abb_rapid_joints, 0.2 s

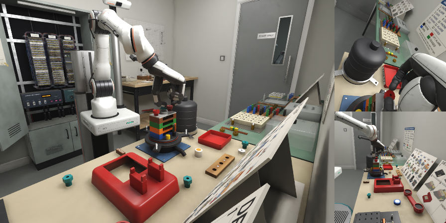R joints 6 12 99 20 78 -118, 589 90 171, 2 3 -100, 29 96 3, 8, tips 25 45 154, 25 87 157, 9 62 98, -14 58 87, -30 57 78. Torso joints 465. Base. Camera 1123 -361 361, -74 61 -29, 63 77 1
MoveAbsJ [5.7,12.1,99.5,20.1,78.0,-118.0], vmax, fine, tool0;
g_MoveTo 7.7;
Set_thumb [24.6,45.4,154.3];
Set_index [24.9,86.7,157.0];
Set_middle [9.4,62.1,97.5];
Set_ring [-14.1,58.1,86.7];
Set_little [-30.4,57.2,78.4];
Set_torso [464.7];
Set_base [0.0,0.0,0.0];

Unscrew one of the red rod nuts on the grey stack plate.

MoveAbsJ [4.8,21.8,86.6,7.6,99.6,-140.2], vmax, fine, tool0;
g_MoveTo 0.0;
Set_thumb [25.5,53.3,151.2];
Set_index [26.6,77.5,153.1];
Set_middle [9.4,62.1,96.3];
Set_ring [-14.1,59.0,85.9];
Set_little [-30.4,57.1,77.5];
